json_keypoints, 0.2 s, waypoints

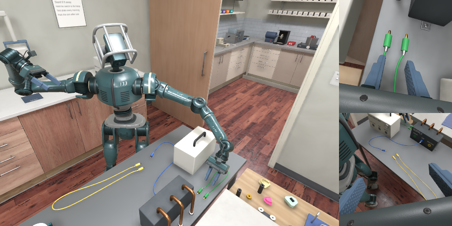R 317 -237 522, 5 78 -62, 97 11 22, 110. L 484 567 61, 42 -39 -82, -68 -74 1, 34. Base. Camera 1156 337 899, -85 0 -53, -1 100 2
{"right": {"points": [310.4, -330.4, 596.4, 254.0, -243.6, 507.5, 380.0, -229.6, 536.3]}, "left": {"points": [433.7, 614.1, 158.9, 466.0, 546.9, 61.0, 502.7, 587.0, 60.7]}, "base": [0.0, 0.0, 0.000]}

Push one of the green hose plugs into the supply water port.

{"right": {"points": [310.3, -328.6, 597.0, 253.9, -241.9, 508.0, 379.9, -227.9, 536.7]}, "left": {"points": [434.0, 615.0, 157.9, 466.3, 547.7, 60.1, 503.0, 587.7, 59.8]}, "base": [-0.1, 16.9, -0.045]}
